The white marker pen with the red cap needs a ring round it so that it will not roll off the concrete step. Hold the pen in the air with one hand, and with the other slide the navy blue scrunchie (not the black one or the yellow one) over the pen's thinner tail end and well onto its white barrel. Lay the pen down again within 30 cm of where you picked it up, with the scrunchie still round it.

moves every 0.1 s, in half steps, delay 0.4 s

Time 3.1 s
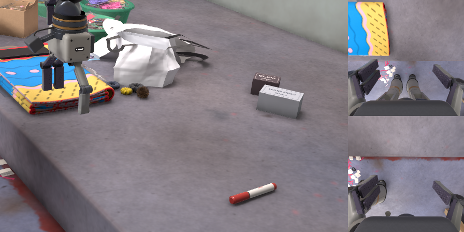C524 R459617512500600500559500419120e480495514 L445606593500600500559500419120e408510635

hold
R500506500 L500506500
R500518500e505518509 L500518500e502528510
R498534499499500502500e508536515 L498536499499500502500e503552517
R498548499e511554519 L498552499e506570520
R500552500e515558516 L502554501e507566517
R500552500e514558513 L500552500e509560513
R500550500499500502500e513554511 L500546500e509552513
R500554500e515558511 L500544500e509554513
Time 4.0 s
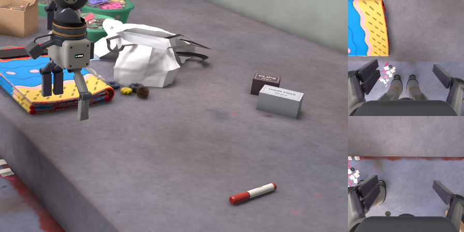C524 R459622512499600500559500419120e481499516 L445611593499600500559500419120e409515636

R498554499496500503500e515558511 L502544501e509552513
R498552499496500503500e513556511 L502544501e509552513
R498550499498500504500e512554508 L500546500e510552511
R502548501498500504500e512550508 L500546500e508552511
R502538501e508540506 L500540500501500498500e507544508
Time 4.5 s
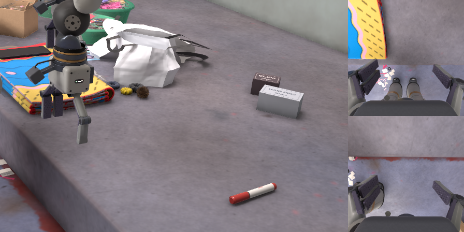C524 R459635512498600499559500419120e485513519 L445623593499600500559500419120e411529640

R504528502e505528504 L502534501e506536505
R502518501e502518501 L500526500e505528504
hold
hold
hold
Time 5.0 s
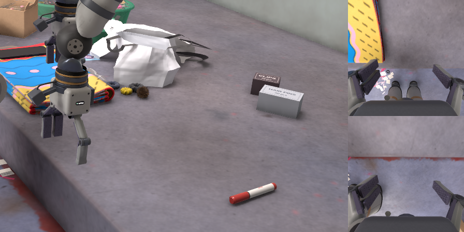C524 R459645512496600497559500419120e487525521 L445633593500600500559500419120e413541642

hold
hold
L503504512500500500460
L508506530501500498460
L518508560504498497460
L526512585504498495500
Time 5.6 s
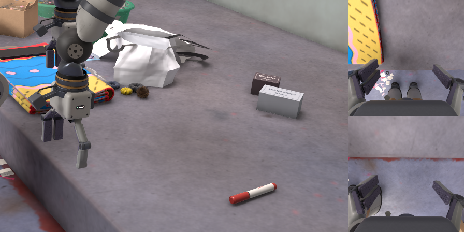C524 R459647512496600497559500419120e488527521 L445635593500600500559500419120e413545643

L534514609505496494460
L535518621505496494462
L538518629505494494500
L538518629505496494500
L538518629506496492500
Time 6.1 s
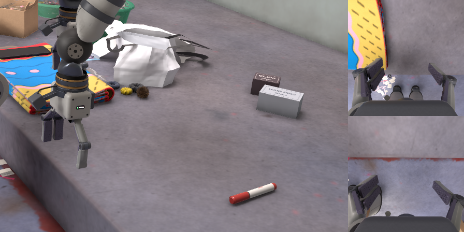C524 R459647512496600497559500419120e488527521 L449637605502600502560500420079e408546649

L538520629508496493500
L542538631508496493500
L543556632508496493500
L544572625506496492500
L542574616506496492500
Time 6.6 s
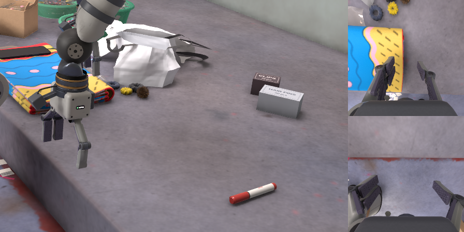C524 R459647512496600497559500419120e488527521 L457641635507600505563500422055e401550657

L530556585505496494500
L521530554505498494500
L510510525
hold
hold
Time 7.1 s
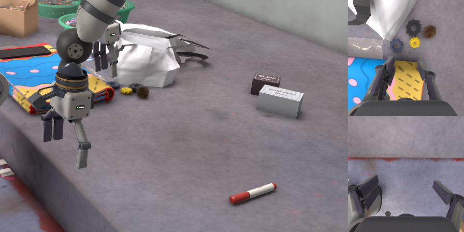C524 R459647512496600497559500419120e488527521 L467655664511599509565500424055e403566653

hold
L502500501
hold
hold
hold
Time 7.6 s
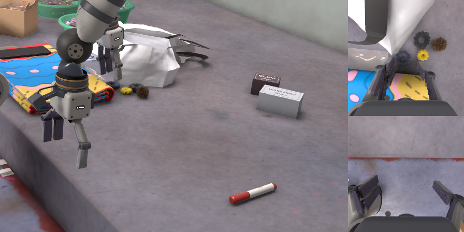C524 R459647512496600497559500419120e488527521 L468658669513599511565500424055e403568652

L499512506
L498522514
L497532516
L499530511
L499522506
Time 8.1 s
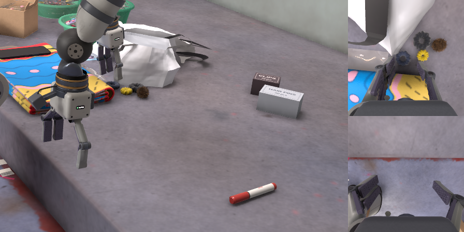C524 R459647512496600497559500419120e488527521 L469658670513598511566500424055e403568652

hold
hold
hold
hold
hold
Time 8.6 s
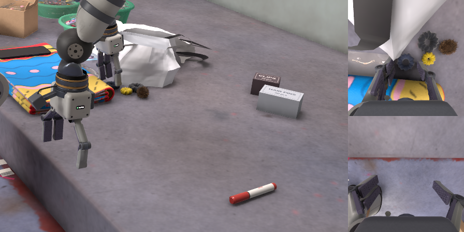C524 R459647512496600497559500419120e488527521 L468664672513599511566500424055e404574648

hold
hold
L502504501
L502508501
L502512501
